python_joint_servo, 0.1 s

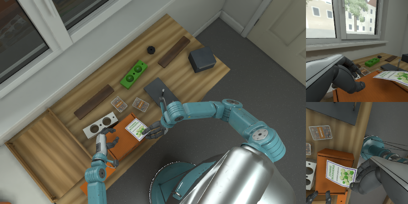R joints 35 26 -46 116 -124 86 6, 406 -11 162, 38 82 -42, -43 -24 -87, 17, tips 15 31 124, 21 64 125, 4 62 125. L joints 31 39 -44 94 76 -28 15, 510 98 131, -1 -71 -70, -95 22 -21, 24, tips 15 -28 125, 21 -66 126, 4 -67 125. Torso joints 359. Base. Camera 257 155 1319, 20 -25 -95, -69 -72 4
right.servo_j([0.606, 0.446, -0.806, 2.022, -2.163, 1.497, 0.111])
right.gripper.move(0.017)
right.move_thumb(0.015, 0.031, 0.124)
right.move_index(0.021, 0.064, 0.125)
right.move_middle(0.004, 0.062, 0.125)
left.servo_j([0.544, 0.681, -0.776, 1.635, 1.327, -0.484, 0.254])
left.gripper.move(0.024)
left.move_thumb(0.015, -0.028, 0.125)
left.move_index(0.021, -0.066, 0.126)
left.move_middle(0.004, -0.067, 0.125)
torso.move(0.359)
base.move(0.000, 0.000, 0.000)

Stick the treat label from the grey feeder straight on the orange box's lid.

right.servo_j([0.659, 0.334, -0.864, 1.920, -2.242, 1.495, 0.153])
right.gripper.move(0.016)
right.move_index(0.020, 0.063, 0.125)
left.servo_j([0.542, 0.722, -0.752, 1.615, 1.456, -0.496, 0.142])
left.move_thumb(0.014, -0.027, 0.125)
